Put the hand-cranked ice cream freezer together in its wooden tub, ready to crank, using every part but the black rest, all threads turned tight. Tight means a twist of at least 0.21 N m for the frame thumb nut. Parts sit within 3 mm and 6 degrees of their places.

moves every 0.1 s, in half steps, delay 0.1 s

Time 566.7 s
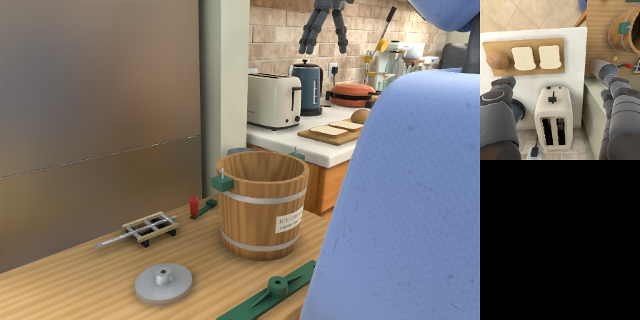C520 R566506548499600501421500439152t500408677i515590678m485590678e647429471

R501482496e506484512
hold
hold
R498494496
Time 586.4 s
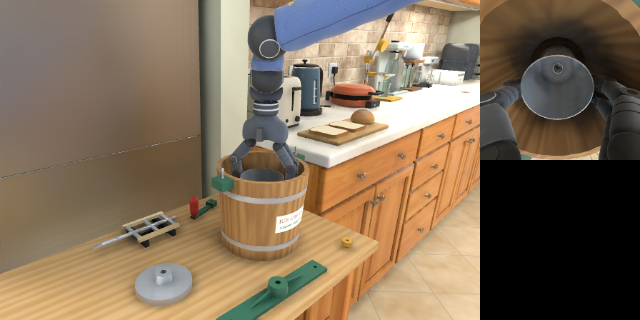C520 R514587456501600500594499467104t500431676i515558678m485557678e604458408

hold
R501496496501500502500
hold
hold
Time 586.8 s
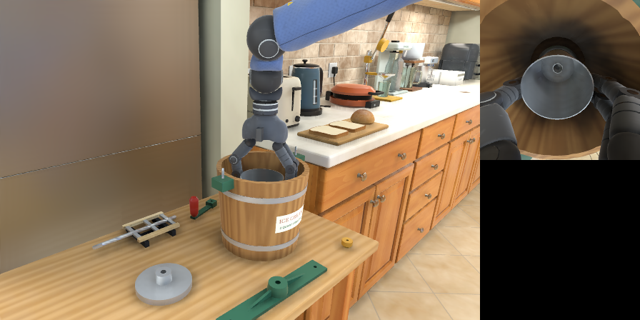C520 R514586456501600500594499467104t500431676i515558678m485557678e604458408

hold
Rt500512501i500489499m500490499
Rt500504501i500496500m500496500
Rt500499500i500501500m500501500
Rt500498500i500502500m500502500
Rt500497500i500503500m500503500
R501492498t500496500i500504500m500504500
R501474498t500491500i500512500m500512500
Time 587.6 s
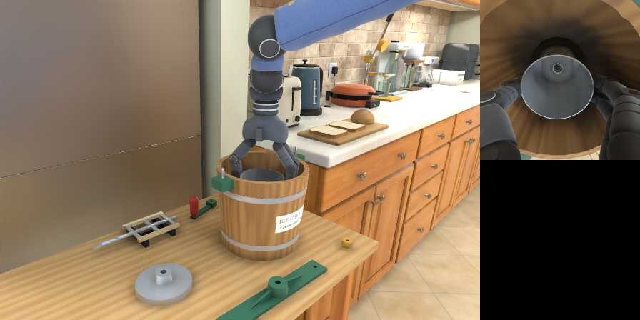C520 R514586456501600500594499467109t500428676i515560678m485559678e605458408

R501454496t500494500
R501436496t500501500
R501428496t500505500
R501432498t500505500
